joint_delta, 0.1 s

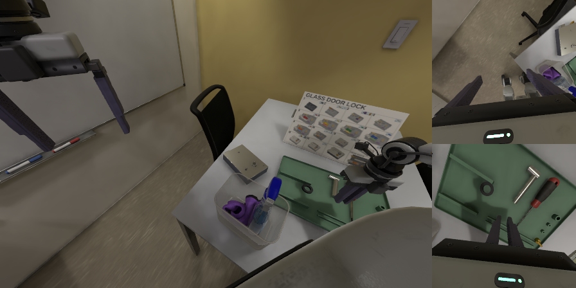R joints 47 116 -86 113 -85 50 26, 197 -562 80, 1 1 -100, -50 -86 -1, 17. L joints 128 25 -105 83 -57 97 -125, 465 121 407, 0 0 -100, 0 -100 0, 128. Torso joints 372. Base. Head -23 43. Camera 146 -32 597, 67 -29 -68, -39 -92 0

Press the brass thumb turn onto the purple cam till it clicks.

R530562420480537467213500 B500500500
